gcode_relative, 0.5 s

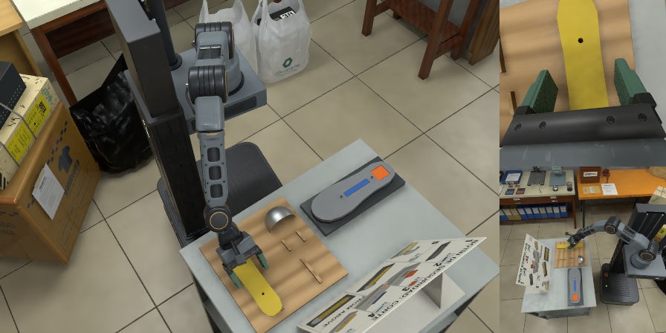R -135 -620 45, 14 -66 -74, -99 -15 -6, 78. Base. Camera -310 -1135 1301, 21 54 -81, 90 -43 -5

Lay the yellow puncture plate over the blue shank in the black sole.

G91 G1 X-0.1 Y-0.5 Z-9.0
